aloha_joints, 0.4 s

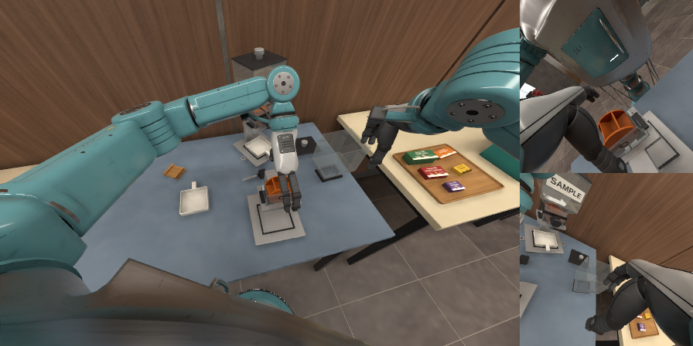R joints 86 38 -63 122 56 -103 70, 480 -140 312, 0 0 -100, 100 0 0, 68, tips 16 5 125, 22 88 126, 4 88 126. L joints 82 19 -73 84 113 -99 -84, 402 44 221, -1 -1 -100, 89 46 -1, 96, tips 15 35 108, 21 -129 108, 4 -130 109. Torso joints 318. Base. Camera 137 21 587, 60 17 -78, 28 -96 0
[1.431, 0.324, -1.266, 1.469, 1.965, -1.722, -1.464, 1.00, 0.015, 0.035, 0.108, 0.021, -0.129, 0.108, 0.004, -0.130, 0.109, 1.496, 0.665, -1.093, 2.127, 0.972, -1.794, 1.229, 0.71, 0.016, 0.005, 0.125, 0.022, 0.088, 0.126, 0.004, 0.088, 0.126, 0.318, 0.000, 0.000, 0.000]

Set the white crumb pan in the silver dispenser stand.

[1.501, 0.429, -1.233, 1.531, 2.053, -1.746, -1.322, 1.00, 0.015, 0.021, 0.118, 0.021, -0.115, 0.118, 0.004, -0.116, 0.120, 1.495, 0.663, -1.096, 2.125, 0.970, -1.793, 1.229, 0.71, 0.016, 0.004, 0.124, 0.022, 0.089, 0.126, 0.004, 0.089, 0.126, 0.318, 0.000, 0.000, 0.000]
